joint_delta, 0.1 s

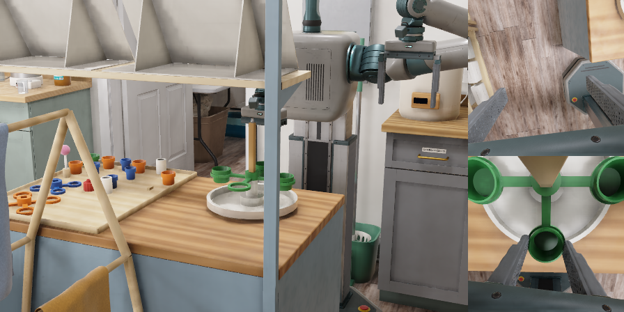R joints 106 14 -108 110 -80 71 98, 507 12 104, 0 1 -100, -11 -99 -1, 55. L joints 123 72 -93 122 -66 108 -126, 427 401 303, 0 0 -100, 0 -100 0, 128. Torso joints 725. Base. Camera 2226 708 618, -88 -41 -26, -42 91 0

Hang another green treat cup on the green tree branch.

R504499496500503496499490 B500500500
